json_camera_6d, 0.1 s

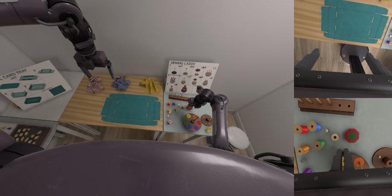R 352 60 782, 0 36 93, 100 1 -1, 5. L -229 -111 488, 0 52 85, 100 4 -3, 110. Base. Camera 821, 0 -52 -85
{"right": {"position": [0.352, 0.060, 0.782], "rotation": [0.017, -0.933, 0.359, 1.000, 0.015, -0.009], "gripper": 0.005}, "left": {"position": [-0.229, -0.111, 0.488], "rotation": [0.047, -0.851, 0.523, 0.999, 0.040, -0.025], "gripper": 0.110}, "base": [0.000, 0.000, 0.000]}

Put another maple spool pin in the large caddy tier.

{"right": {"position": [0.350, 0.094, 0.761], "rotation": [0.018, -0.931, 0.365, 1.000, 0.017, -0.007], "gripper": 0.000}, "left": {"position": [-0.229, -0.111, 0.488], "rotation": [0.048, -0.851, 0.523, 0.999, 0.040, -0.026], "gripper": 0.110}, "base": [0.000, 0.000, 0.000]}
